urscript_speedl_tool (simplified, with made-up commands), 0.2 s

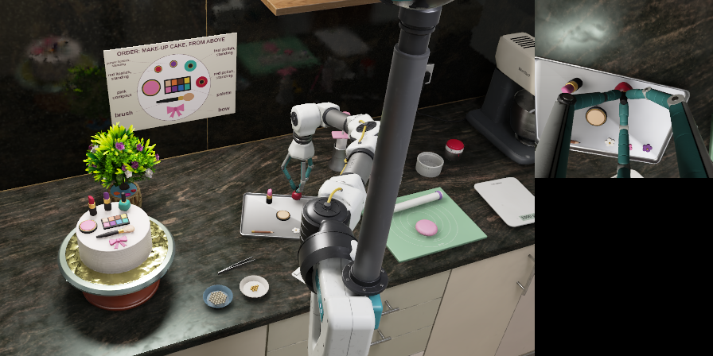R 174 1399 1719, 0 100 1, 95 0 -32, 8, tips 0 -11 199, 9 5 199, -9 5 200. Base. Camera 2395, 3 62 78, 100 -5 0

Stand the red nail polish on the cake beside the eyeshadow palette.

speedl(in_tool([-0.073, -0.046, -0.100, 0.00, 0.00, 0.00]), a=5)
rq_move(255)
set_thumb([0.000, 0.000, 0.000])
set_index([0.000, 0.000, 0.000])
set_middle([0.000, 0.000, 0.000])
set_base([0.000, 0.000, 0.00])
